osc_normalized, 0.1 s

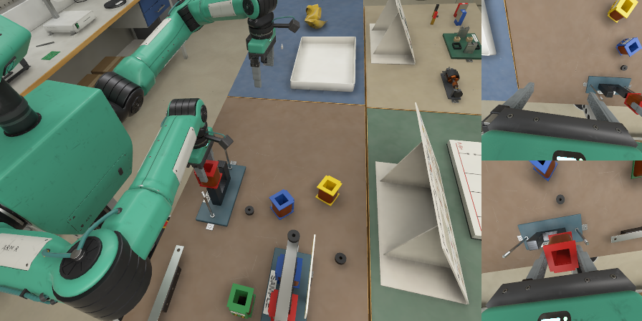R 382 169 987, 0 0 -100, 13 -99 0, 56. L 449 500 1104, 0 0 -100, 0 -100 0, 110. Base. Camera 730 -217 1590, -34 56 -76, 92 38 -13

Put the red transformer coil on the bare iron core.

[-0.002, 0.000, -0.019, 0.000, 0.000, 0.000, 0.18, 0.000, 0.000, 0.000, 0.000, 0.000, 0.000, -1.00, 0.000, 0.000, 0.000]
